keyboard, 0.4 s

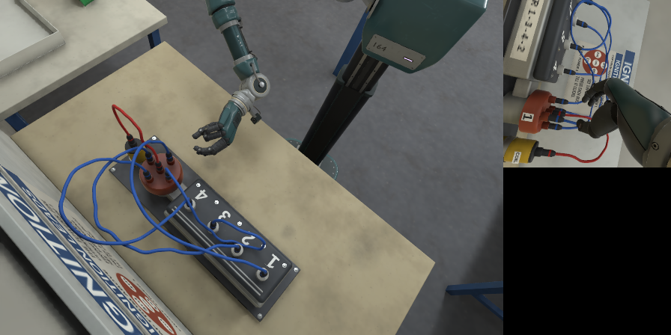R -61 721 402, -90 33 -28, 22 -21 -95, 35, tips 15 22 124, 24 72 125, 6 72 125, -10 40 64, -22 39 59. Base. Camera 930, 11 90 42, 99 -12 0

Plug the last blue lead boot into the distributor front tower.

> d44 r24 w38 i2 q12 l20 z15 thumb 0 -7 0 index 0 6 0 middle 0 6 0 ring 0 0 2
